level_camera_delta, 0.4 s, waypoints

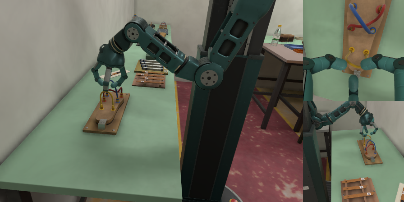R -144 340 735, -19 98 -1, 87 16 -46, 28, tips 0 -22 136, 20 11 136, -19 11 136. Base. Camera 458, 3 46 89, 100 -6 0

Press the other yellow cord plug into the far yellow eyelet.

R528471497499503509499t500500500i500500500m500500500 B500500500
